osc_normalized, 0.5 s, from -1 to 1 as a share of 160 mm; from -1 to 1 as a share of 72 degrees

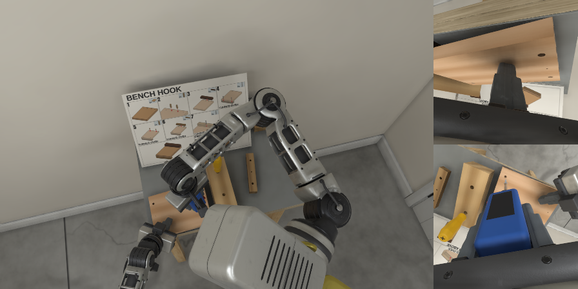R 359 -76 264, -8 -10 -99, 10 99 -11, 42. L 435 -13 41, 20 -70 -69, 96 27 0, 0. Base. Camera 120 143 1253, 26 -36 -90, -81 -58 0

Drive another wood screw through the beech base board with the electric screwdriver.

[-0.018, -0.018, -0.147, 0.000, 0.000, 0.000, 0.42, 0.000, 0.000, 0.000, 0.000, 0.000, 0.000, 0.99, 0.000, 0.000, 0.000]
